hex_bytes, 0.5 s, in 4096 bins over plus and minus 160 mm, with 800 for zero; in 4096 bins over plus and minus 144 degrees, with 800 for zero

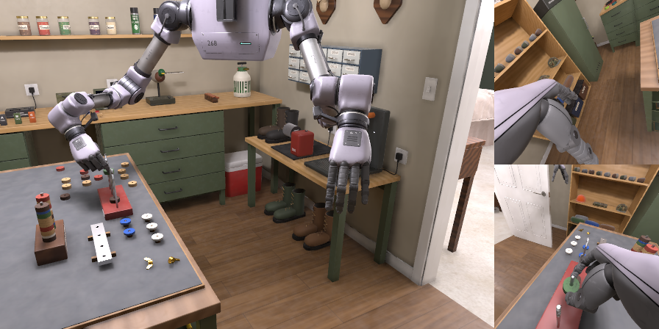R -471 451 1124, 36 90 23, 47 4 -88, 15, tips 16 26 124, 22 65 126, 5 45 62, -12 43 55, -28 40 51. L 189 330 689, 0 100 0, 31 0 95, 96, tips 15 12 123, 26 -105 124, 5 -106 125, -16 -106 122, -40 -102 103. Base. Camera 584, 0 36 93, 100 0 0

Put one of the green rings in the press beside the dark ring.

68E822B1E800800800FFD7F77E380280D82480D800800800800800800800800800800800800800800800000800800800800800800800800800800800800800800800800800800
